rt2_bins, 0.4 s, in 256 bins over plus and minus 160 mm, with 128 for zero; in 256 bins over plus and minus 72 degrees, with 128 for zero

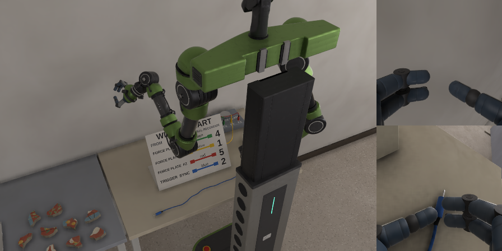R 180 -234 15, -9 -73 -68, -85 -30 43, 6, tips 0 -11 126, 12 12 129, -12 12 129. L 622 388 432, 83 43 -35, -55 55 -63, 22, tips 0 20 129, 12 -19 131, -12 -19 130. Base. Camera -890 757 1487, 68 -35 -65, -48 -88 -3

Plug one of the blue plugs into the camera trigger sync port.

0 127 128 124 128 128 128 230 128 121 132 128 133 130 128 133 130 128 128 128 128 128 128 210 128 128 128 128 128 128 128 128 128 128 128 128
